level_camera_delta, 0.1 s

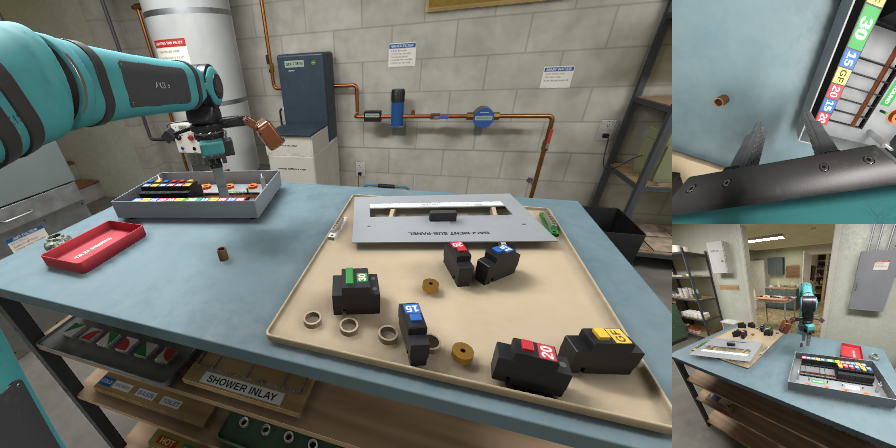R -292 269 691, -1 100 0, -37 0 93, 53. Base. Camera 1268, -3 49 87, 100 6 0

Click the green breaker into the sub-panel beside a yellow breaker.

R547499453500477499500 B500500500
